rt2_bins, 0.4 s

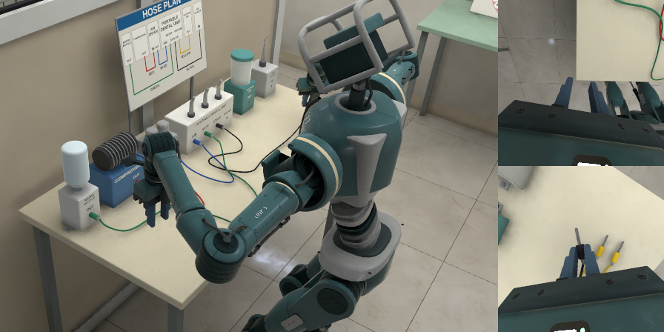R 413 -589 875, 25 -26 -93, -71 -71 1, 14. L 318 401 1025, 4 -2 -100, -19 -98 1, 31. Base. Camera -397 1269 1977, 40 -72 -57, -84 -53 8

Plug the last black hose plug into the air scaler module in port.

0 112 120 137 127 129 182 255 128 128 128 128 128 128 184 128 128 128
